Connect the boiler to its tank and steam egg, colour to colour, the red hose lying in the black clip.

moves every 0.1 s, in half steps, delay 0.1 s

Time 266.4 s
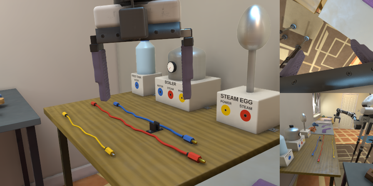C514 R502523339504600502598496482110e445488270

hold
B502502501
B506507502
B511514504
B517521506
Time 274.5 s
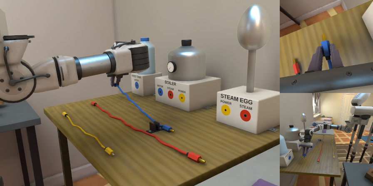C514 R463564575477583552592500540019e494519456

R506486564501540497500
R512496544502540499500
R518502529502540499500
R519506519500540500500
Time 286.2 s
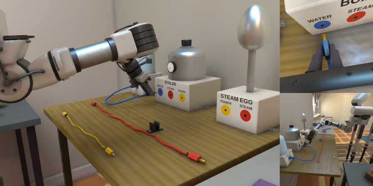C514 R509571542548582531555500416019e502506438

hold
hold
R501500497
hold
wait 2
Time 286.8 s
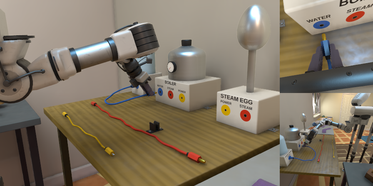C514 R509571542548582530554499416019e502506437

R511498507
R523498514
R523500514501498502500
R516500511
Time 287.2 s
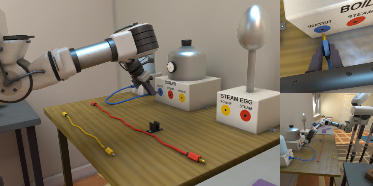C514 R512571544548583530554499416019e502506438

R512500509502500499500
R512500509
R516502511
R522500513
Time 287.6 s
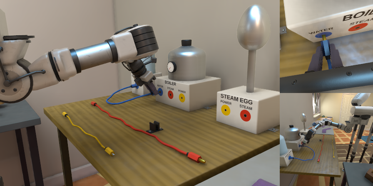C514 R515571546548582531555500416019e501507439

R525500515
R526500517
R523500514
hold
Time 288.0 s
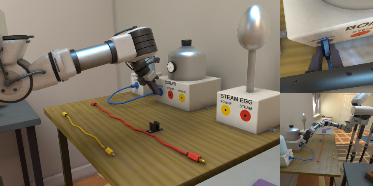C514 R518571548547583530555500416019e501509441

hold
hold
R505498504
R499498498
hold
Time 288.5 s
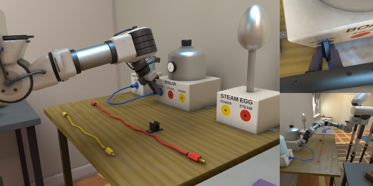C514 R518571548547583530555499416018e501509441

R497498499
hold
hold
R499498498500500500515
hold
